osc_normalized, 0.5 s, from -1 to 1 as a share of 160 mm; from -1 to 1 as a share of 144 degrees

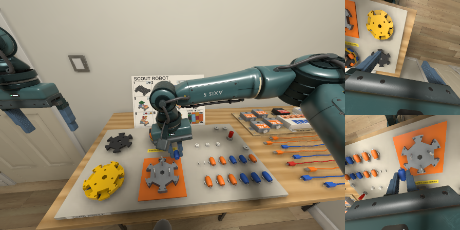R 378 -37 110, 0 -16 -99, -1 99 -16, 19. L 402 322 222, 0 0 -100, 0 100 0, 110. Base. Head -4 32. Camera 119 -6 426, 84 -6 -53, -7 -100 0

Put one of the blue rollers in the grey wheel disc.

[-0.110, 0.657, -0.084, -0.068, 0.001, -0.003, 0.82, 0.000, 0.000, 0.000, 0.000, 0.000, 0.000, -1.00, 0.000, 0.000, 0.000, 0.000, 0.000]
